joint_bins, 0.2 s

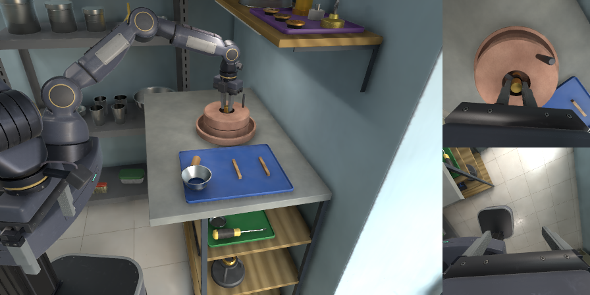R joints 84 -26 57 120 4 64 -30, 291 -308 231, 0 0 -100, 0 -100 0, 110. L joints 29 48 11 54 -28 73 41, 569 469 110, 0 0 -100, 83 -56 0, 23. Torso joints 542. Camera 585 -634 653, -2 83 -56, 100 5 3

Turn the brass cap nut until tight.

128 128 128 128 128 128 128 255 134 129 141 128 117 130 48 40 128
